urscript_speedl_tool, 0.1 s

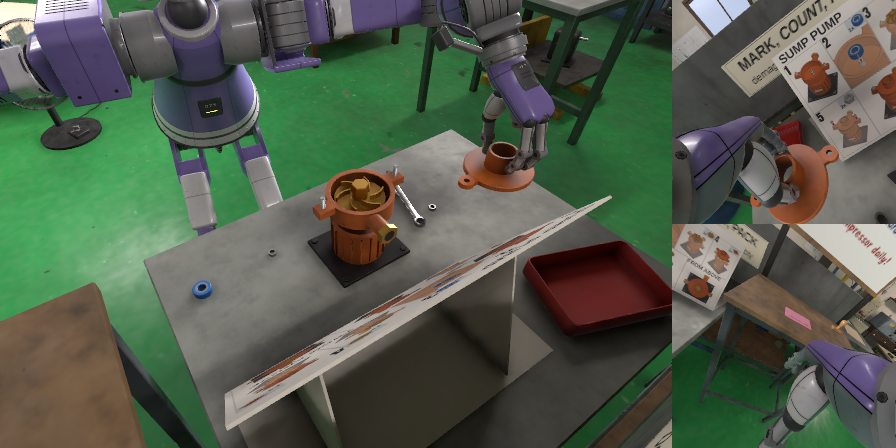R -568 333 357, 0 100 0, 36 0 -93, 96, tips 15 -12 123, 21 106 124, 4 106 125, -13 107 122. L 251 381 520, 0 100 0, -55 0 84, 38, tips 15 -19 124, 24 -71 126, 7 -72 125, -10 -43 55. Base. Camera 550, -1 71 70, 100 2 0

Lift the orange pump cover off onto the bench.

speedl(in_tool([0.000, 0.000, 0.000, 0.00, 0.00, 0.00]), a=5) # right
rq_move(0) # right
set_thumb([0.000, 0.000, 0.000]) # right
set_index([0.000, 0.000, 0.000]) # right
set_middle([0.000, 0.000, 0.000]) # right
set_ring([0.000, 0.000, 0.000]) # right
speedl(in_tool([-0.006, -0.005, 0.229, 0.00, 0.00, 0.00]), a=5) # left
rq_move(194) # left
set_thumb([0.000, 0.000, 0.000]) # left
set_index([0.000, 0.000, 0.000]) # left
set_middle([0.000, 0.000, 0.000]) # left
set_ring([0.000, 0.000, 0.000]) # left
set_base([0.000, 0.000, 0.00])
